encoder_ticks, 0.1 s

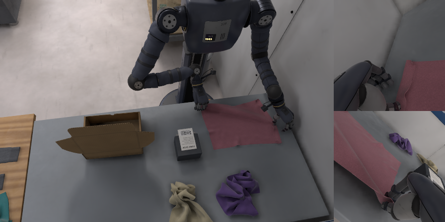R joints 32 35 -98 131 -20 -90 88, 310 -53 24, 16 3 -99, 97 16 17, 0, tips 17 42 124, 22 52 126, 7 47 125, -13 47 122, -27 49 109. L joints -5 19 -4 112 -13 -71 46, 484 344 21, 13 8 -99, -82 -56 -16, 34, tips 16 -20 125, 21 -70 126, 4 -70 125, -12 -70 121, -27 -72 109. Torso joints 799. Base. Camera 956 -385 1196, -48 10 -87, 15 99 3
2407,2447,934,3533,1823,1021,3049,0,17,42,124,22,52,126,7,47,125,-13,47,122,-27,49,109,1994,2268,2004,3321,1902,1235,2576,34,16,-20,125,21,-70,126,4,-70,125,-12,-70,121,-27,-72,109,799,0,0,2048

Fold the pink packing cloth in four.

2407,2446,934,3533,1824,1020,3048,0,20,75,106,19,31,116,5,38,120,-13,47,122,-27,49,109,1993,2268,2004,3320,1900,1237,2576,32,14,-22,125,21,-70,126,4,-70,125,-12,-70,121,-27,-73,109,798,0,0,2048
